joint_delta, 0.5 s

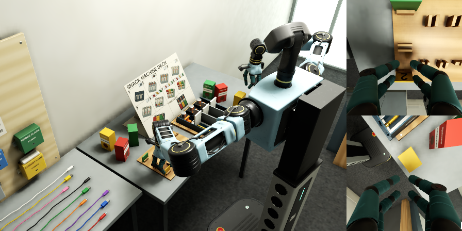R joints 125 75 -123 131 97 -85 76, 362 -269 965, 0 0 -100, 92 -39 0, 16, tips 18 -16 131, 19 16 131, -19 16 131, -19 -16 131. L joints 73 98 -96 126 -100 73 -48, 311 390 840, -5 -1 -100, 20 -98 0, 19, tips 19 19 129, 19 -17 128, -19 -26 131, -19 26 131. Torso joints 681. Base. Camera -464 1039 1948, 58 -52 -63, -67 -75 1

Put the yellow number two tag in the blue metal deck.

R500500500500500500500501t500499500i500500500m500500500r500499500 L499499500502499499503514t500506502i500493503m500503500r500497500 B500500500
